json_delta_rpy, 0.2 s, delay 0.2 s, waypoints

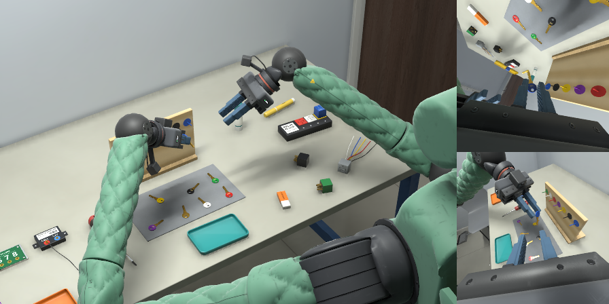R 822 185 1031, 2 82 -57, 100 -3 0, 28. L 836 304 979, 42 -67 -62, 74 64 -19, 19. Camera -673 714 2188, 73 -26 -63, -35 -94 -2

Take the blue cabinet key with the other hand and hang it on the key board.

{"right": {"position": {"x": 21.5, "y": 47.1, "z": -36.1}, "rotation": {"roll": -3.6, "pitch": -1.5, "yaw": 5.8}}, "left": {"position": {"x": 0.3, "y": -0.7, "z": 0.7}, "rotation": {"roll": 20.5, "pitch": -20.2, "yaw": -26.5}, "grip": 0.00}}
